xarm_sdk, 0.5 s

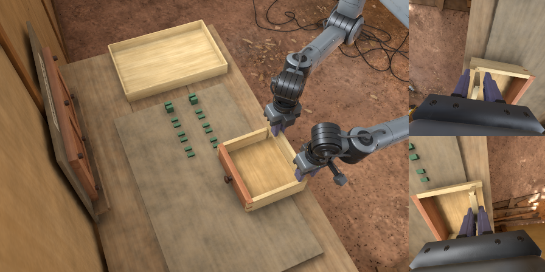R 366 -32 146, 1 1 -100, -100 1 -1, 11. L 365 132 143, 0 -8 -100, 100 0 0, 32. Base. Camera 839 526 1180, -21 -51 -84, -92 39 -1
right.set_servo_cartesian([365.9, -31.6, 146.1, -179.4, 0.3, -90.5])
right.set_gripper_position(99)
left.set_servo_cartesian([365.0, 132.0, 142.7, 179.9, 4.8, 89.9])
left.set_gripper_position(289)
base.move(0.0, 0.0, 0.0)

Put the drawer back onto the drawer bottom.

right.set_servo_cartesian([365.1, -30.6, 140.1, -180.0, -1.1, -90.5])
right.set_gripper_position(0)
left.set_servo_cartesian([364.5, 101.2, 139.2, 180.1, 5.1, 89.8])
base.move(0.1, 0.0, 0.0)
